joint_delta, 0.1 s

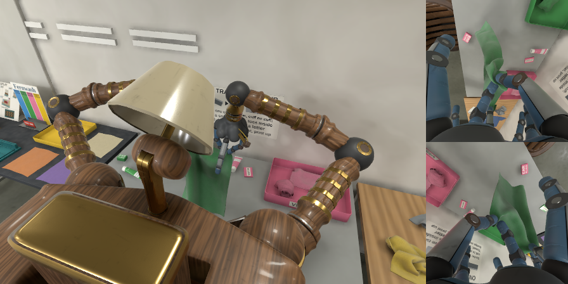R joints 32 103 -62 118 107 -99 0, 528 -10 1270, 14 14 -98, -2 99 14, 2, tips 0 -11 179, 115 0 177, 3 10 179, -116 0 177. L joints 58 109 -63 124 117 -87 -55, 527 149 1274, 14 -19 -97, 61 79 -7, 1, tips 0 10 179, 115 0 177, -3 -11 180, -116 0 177. Torso joints 313. Base. Camera -249 -229 1908, 75 27 -60, 34 -94 -1

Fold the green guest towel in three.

R500500500500500500500498t500516491i500500500m497478486r500500500 L500500500500500500500499t500484490m503525484r500500500 B500500500
